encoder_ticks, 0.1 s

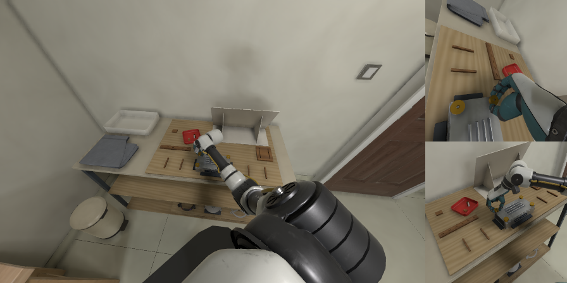R joints 19 19 80 25 -63 -11, 543 -350 79, 0 0 -100, 99 12 0, 16, tips 13 32 124, 24 63 125, 6 62 124, -9 40 59, -21 39 54. Torso joints 456. Base. Head -39 45. Camera 54 -56 760, 54 -44 -71, -63 -78 0
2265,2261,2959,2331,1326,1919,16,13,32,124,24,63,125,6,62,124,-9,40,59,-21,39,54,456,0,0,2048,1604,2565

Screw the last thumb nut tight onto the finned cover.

2254,2181,2959,2044,1331,2261,1,19,55,115,22,48,120,6,52,120,-10,41,58,-21,40,52,456,0,0,2048,1605,2564
